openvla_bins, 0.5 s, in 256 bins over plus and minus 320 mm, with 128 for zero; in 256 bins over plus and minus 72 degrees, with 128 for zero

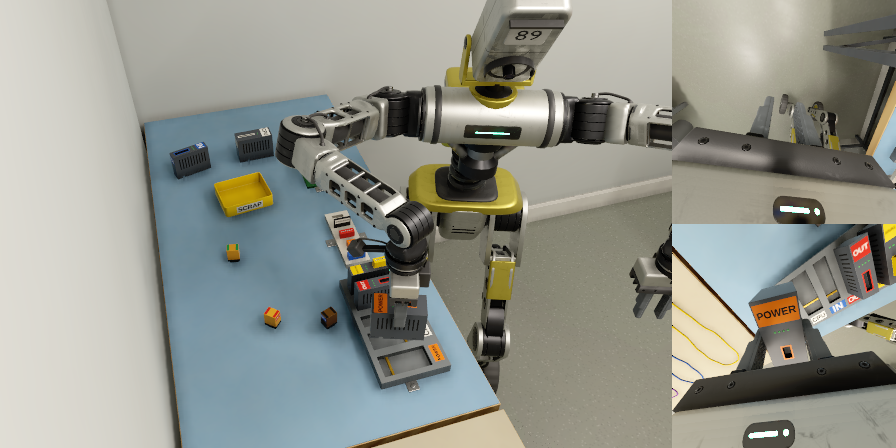R 115 154 1084, 0 73 68, 6 -68 73, 48. L 593 164 1127, 0 73 68, -100 -4 5, 29. Base. Camera 1883, 0 -73 -68

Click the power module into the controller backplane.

137 151 148 128 105 106 87 128 128 128 128 128 128 67 128 128 128
